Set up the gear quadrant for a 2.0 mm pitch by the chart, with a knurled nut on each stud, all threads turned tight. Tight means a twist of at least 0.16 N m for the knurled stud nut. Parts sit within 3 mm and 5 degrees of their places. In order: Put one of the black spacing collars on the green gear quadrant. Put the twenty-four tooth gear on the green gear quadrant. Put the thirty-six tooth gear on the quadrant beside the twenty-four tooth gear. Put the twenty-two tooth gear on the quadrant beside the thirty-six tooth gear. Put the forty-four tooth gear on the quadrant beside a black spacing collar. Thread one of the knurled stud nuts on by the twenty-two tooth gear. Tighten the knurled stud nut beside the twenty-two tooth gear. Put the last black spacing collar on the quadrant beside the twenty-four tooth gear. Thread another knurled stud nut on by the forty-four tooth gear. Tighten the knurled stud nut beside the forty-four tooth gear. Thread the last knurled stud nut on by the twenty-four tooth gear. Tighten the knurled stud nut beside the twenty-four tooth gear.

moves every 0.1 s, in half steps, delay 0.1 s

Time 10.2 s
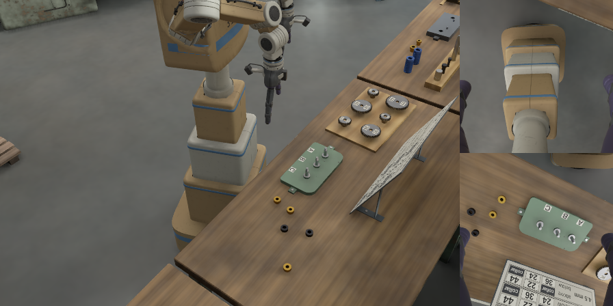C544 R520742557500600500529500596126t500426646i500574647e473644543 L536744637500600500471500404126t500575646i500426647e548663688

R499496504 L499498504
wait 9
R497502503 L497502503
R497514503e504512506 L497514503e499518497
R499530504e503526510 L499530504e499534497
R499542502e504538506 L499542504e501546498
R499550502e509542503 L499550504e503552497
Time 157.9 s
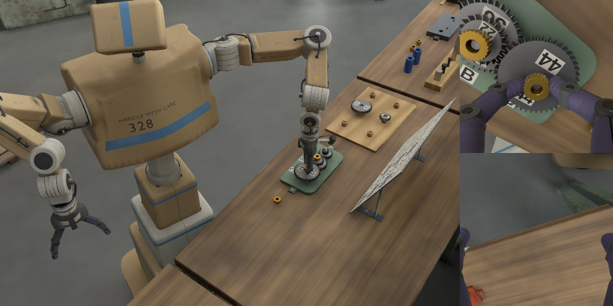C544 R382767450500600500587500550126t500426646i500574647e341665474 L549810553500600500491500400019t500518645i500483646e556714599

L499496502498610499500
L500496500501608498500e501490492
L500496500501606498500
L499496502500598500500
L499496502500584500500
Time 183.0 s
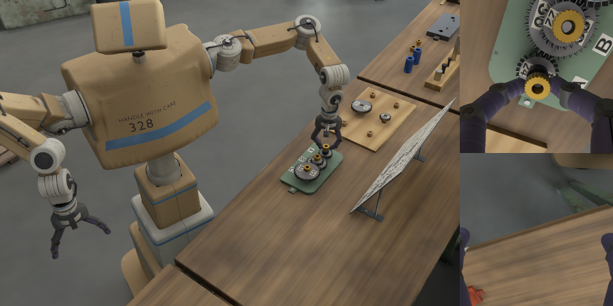C544 R382767451500600500587500550126t500426646i500574647e341665474 L569809577500600500405500532019t500519646i500484646e550717622

L498496499500608500500
L498496499501610498500
L496496499501610498500
L496496501500612500500
L497496501500608500500
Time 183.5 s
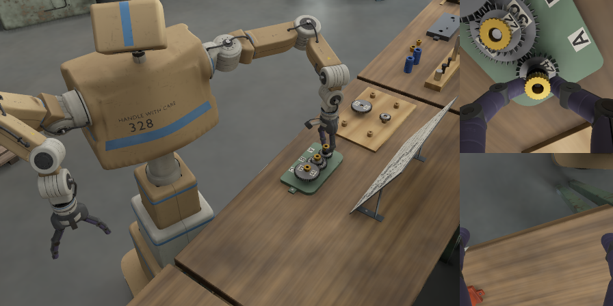C544 R382767451500600500587500550126t500426646i500574647e341665474 L569809577500600500479500598019t500519646i500484646e551717622

L497496501500612500500
L496496501501608498500
L496496501501612498500
L497496501500610500500
L497496501500610500500
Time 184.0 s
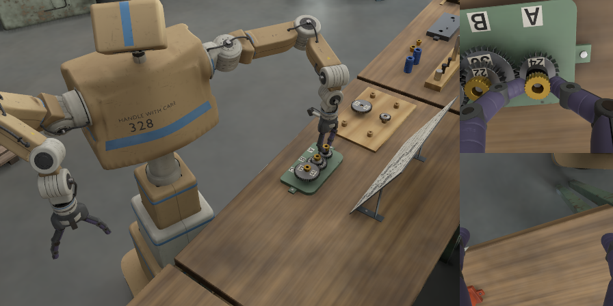C544 R382767451500600500587500550126t500426646i500574647e341665474 L569809577500600500574500567019t500519646i500484646e550717622

L497496501501610498500
L497496501501612498500
L497496501500610500500
L497496501500610500500
L497496501501612498500
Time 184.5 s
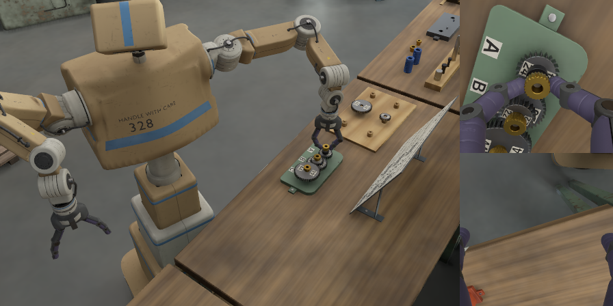C544 R382767451500600500587500550126t500426646i500574647e341665474 L569809577500600500595500469019t500519646i500484646e550717622

L499496502501610498500
L499496502500612500500
L499496502500610500500
L499496502500608500500
L499496502500610500500
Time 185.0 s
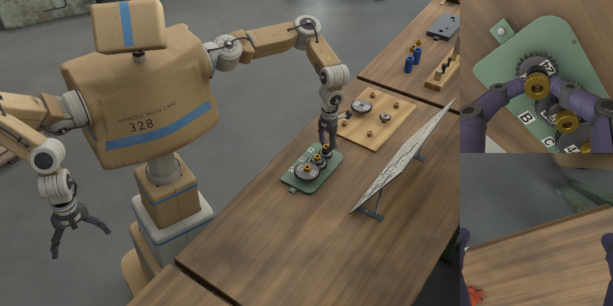C544 R382767451500600500587500550126t500426646i500574647e341665474 L569809578500600500522500402019t500519646i500484646e550717622

L498496499500610500500
L498496499498610499500
L500496500498604499500
L498496499501596498500
L498496499501568498500
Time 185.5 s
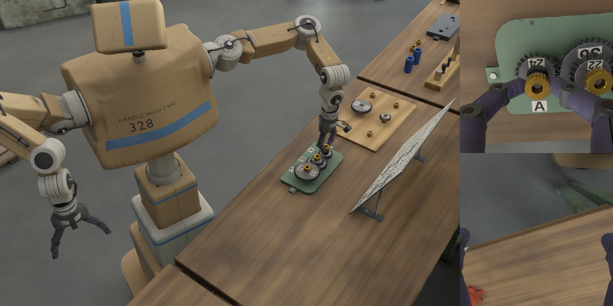C544 R382767451500600500587500550126t500426646i500574647e341665474 L569809577500600500435500424019t500519646i500484646e550717622

L498496499500532500500
hold
hold
L497496501500502500500t500485494i500522490
L497496501500504500500t500495498i500508497
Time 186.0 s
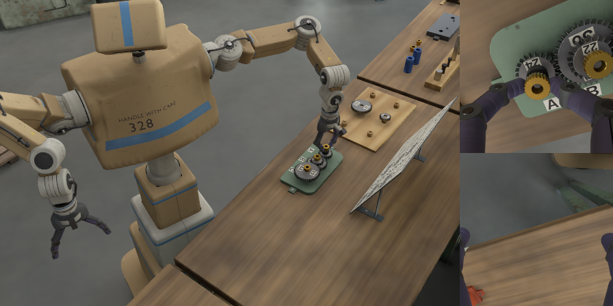C544 R382767451500600500587500550126t500426646i500574647e341665474 L569809577500600500415500447019t500519646i500484646e551717622

L497496501500504500500t500501500i500499500
Lt500503500i500497500
L497496501498492499500t500505500i500495500
L497496501498474499500t500507500i500492500
L497498503500440500500t500504500i500494500
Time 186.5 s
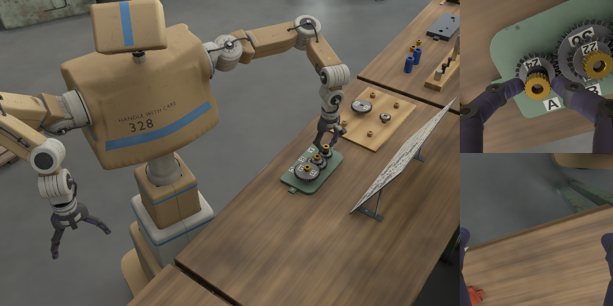C544 R382767451500600500587500550126t500426646i500574647e341665474 L569809577500600500416500445028t500524646i500479647e550717622

L497498503500410500500t500501500
L497496501500394500500
L497496501500394500500
L496496501500394500500
L496496501500394500500
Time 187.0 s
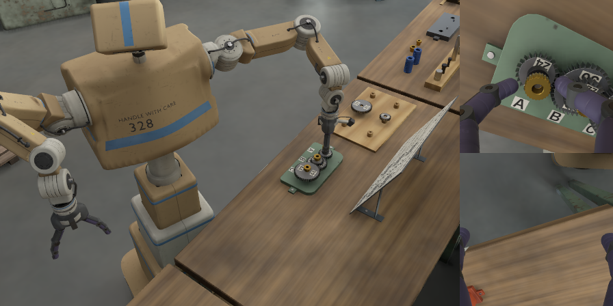C544 R382767451500600500587500550126t500426646i500574647e341665474 L569809578500600500488500401036t500526646i500474647e550717622

L496498501500392500500
L496498501500392500500
L496496501500394500500
L497496501500396500500
L498496499500392500500
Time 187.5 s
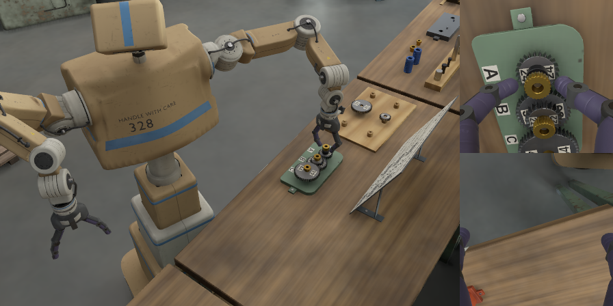C544 R382767451500600500587500550126t500426646i500574647e341665474 L568809577500600500578500437036t500526646i500474647e550717622

L498498499500392500500
L498498499500396500500
L496496499500392500500
L496496499500394500500
L498498499498396499500
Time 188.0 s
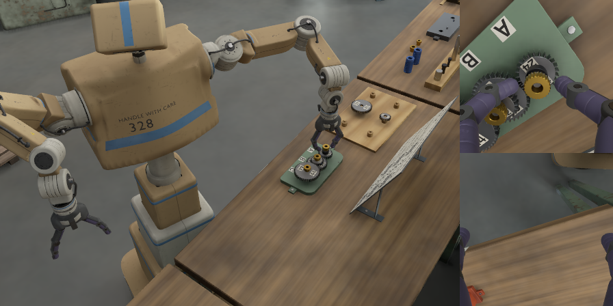C544 R382767451500600500587500550126t500426646i500574647e341665474 L569809577500600500594500534036t500526646i500474647e550718622

L498498499498392499500
L497496501499392502500
L497496501499394502500
L500496500500396500500
L500496500500392500500
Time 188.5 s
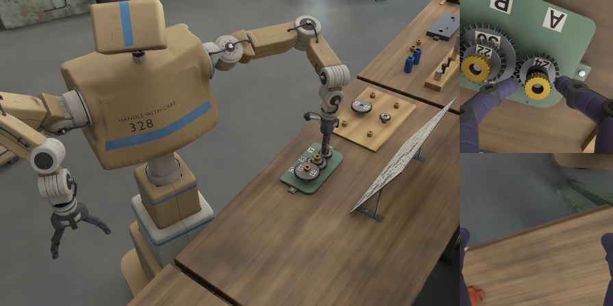C544 R382767451500600500587500550126t500426646i500574647e341665474 L569809577500600500522500598036t500526646i500474647e551718622

L499498502500392500500
L497498501500394500500
L497496501500392500500
L499496502500394500500
L499496502498392499500t500495500i500505500
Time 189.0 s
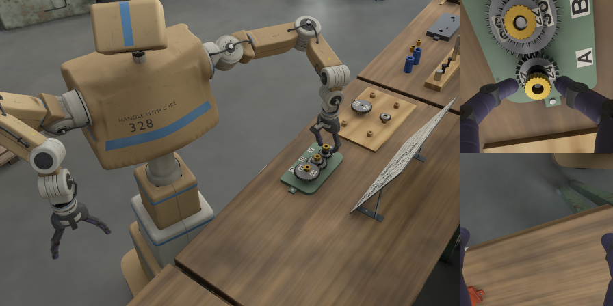C544 R382767451500600500587500550126t500426646i500574647e341665474 L569809577500600500429500570036t500526646i500474647e551718622

L497498501498392499500
L497498503500402500500t500495500i500505500
L497496501500438500500t500494500i500505500
L497496501500474500500t500499500i500505500
Li500505500
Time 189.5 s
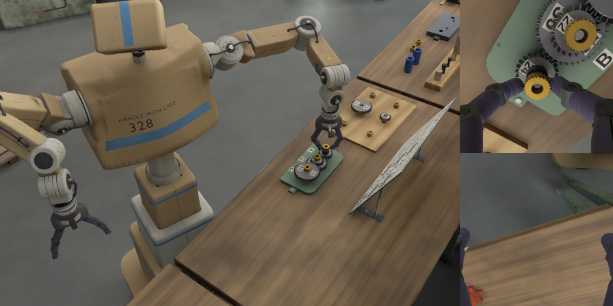C544 R382767451500600500587500550126t500426646i500574647e341665474 L569809577500600500400500499024t500520647i500481647e550718622

Lt500495498i500504498
Lt500486495i500514494
Lt500480492i500524489
Lt500478491i500527487
hold
L500496500501524498500t500480491
L500496500501568498500
L498496499500598500500
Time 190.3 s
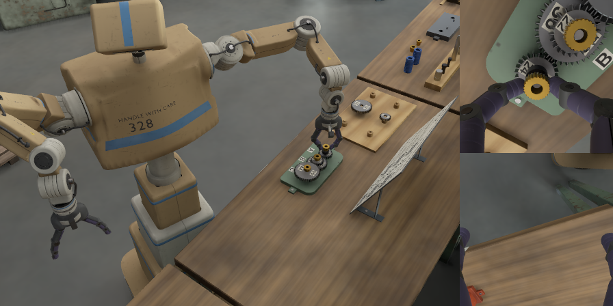C544 R382767451500600500587500550126t500426646i500574647e341665474 L569809577500600500400500505019t500519646i500483646e550718622

L498496499500612500500
L498496499500614500500
L498496499500612500500
L498496499500610500500
L498496499500608500500
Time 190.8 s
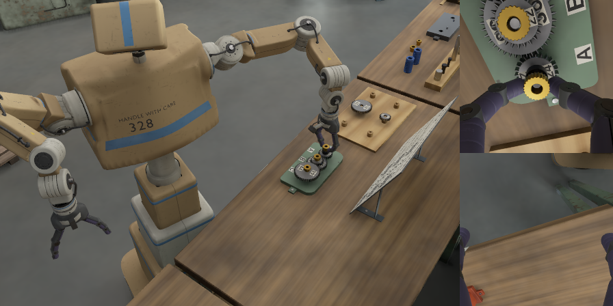C544 R382767451500600500587500550126t500426646i500574647e341665474 L569809577500600500450500587019t500518646i500483646e551718622

L496496499498610499500
L496496499498610499500
L496496499501610498500
L496496499501610498500
L496496501500610500500
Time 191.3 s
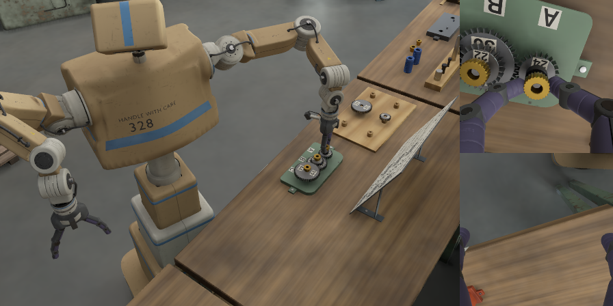C544 R382767451500600500587500550126t500426646i500574647e341665474 L569809577500600500549500587019t500518646i500483646e550718622

L496496501500610500500
L496496501500610500500
L496496501500612500500
L497496501501608498500
L497496501501608498500
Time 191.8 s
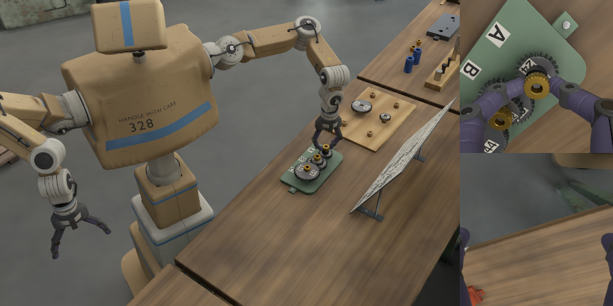C544 R382767451500600500587500550126t500426646i500574647e341665474 L569810577500600500599500511019t500518646i500483646e550718622

L497496501500612500500
L497496503500612500500
L497496503500612500500
L497496501500610500500
L499496502500610500500
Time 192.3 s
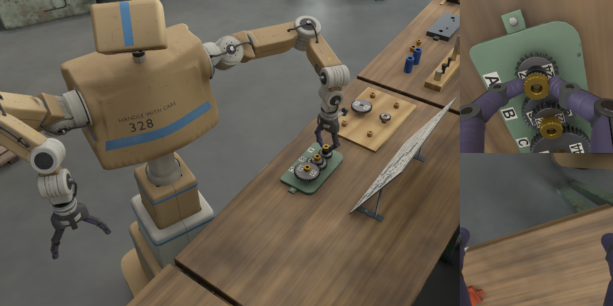C544 R382767451500600500587500550126t500426646i500574647e341665474 L569810577500600500560500420019t500518646i500483646e550718622

L499496502501608498500
L499496502499610497500
L499496502500610500500
L499496502500604500500
L499496502500594500500
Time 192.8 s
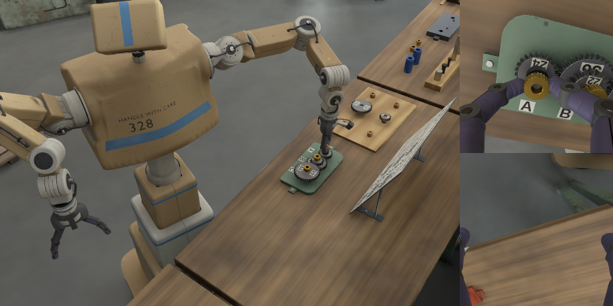C544 R382767451500600500587500550126t500426646i500574647e341665474 L569810577500600500451500413019t500518646i500483646e550718622

L499496502500568500500
L499496502500532500500
hold
hold
L499496502499502497500t500485494i500521491
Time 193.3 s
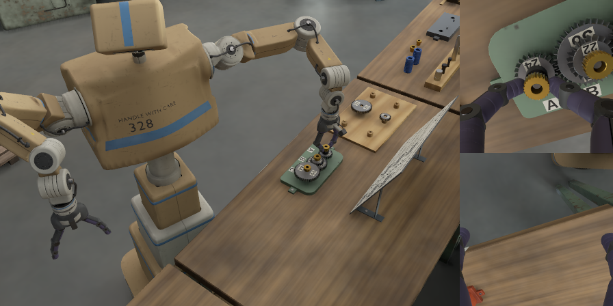C544 R382767451500600500587500550126t500426646i500574647e341665474 L569810577500600500415500447019t500518646i500483646e550718622

Lt500495499i500507498
L499496502500502500500t500501500i500499500
Lt500503500i500497500
L499496502500492500500t500504499i500495500
L497496501500474500500t500505499i500493500
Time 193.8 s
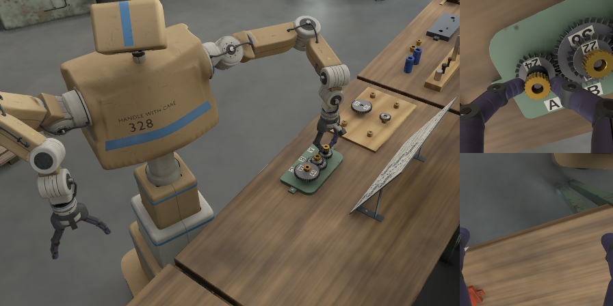C544 R382767451500600500587500550126t500426646i500574647e341665474 L569810577500600500414500449024t500521646i500481646e550718622

L497496501500440500500
L496498501500410500500t500502500
L496498501500396500500
L496496501500394500500
L497496501500390500500
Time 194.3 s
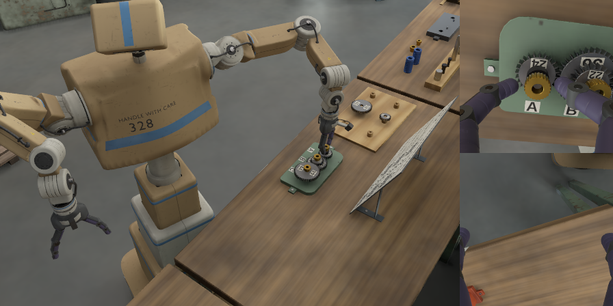C544 R382767451500600500587500550126t500426646i500574647e341665474 L569810578500600500450500413035t500526646i500475646e550718622

L497496501500394500500
L496498501500394500500
L496498501500394500500
L496496501500392500500
L497496501500394500500
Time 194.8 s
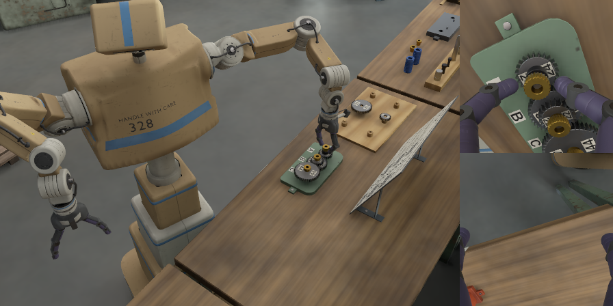C544 R382767451500600500587500550126t500426646i500574647e341665474 L569810577500600500556500417035t500526646i500474646e550718622

L497496501500392500500
L496496499500392500500
L496498499500394500500
L498498499500394500500
L498496499500394500500
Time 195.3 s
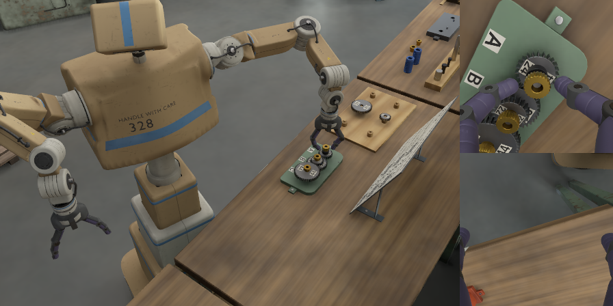C544 R382767451500600500587500550126t500426646i500574647e341665474 L569810577500600500600500504035t500526646i500474646e550718622

L498496499500394500500
L498498499500390500500
L497498501500390500500
L497496501500392500500
L499496502500394500500
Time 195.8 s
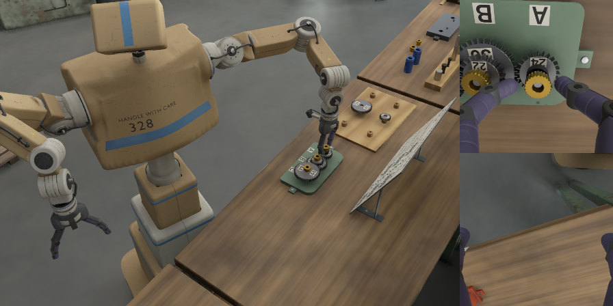C544 R382767451500600500587500550126t500426646i500574647e341665474 L569810577500600500548500587035t500526646i500474646e550719622

L499496502498392499500
L499496502498394499500
L497496501500392500500
L497498501499394502500
L499498502500392500500
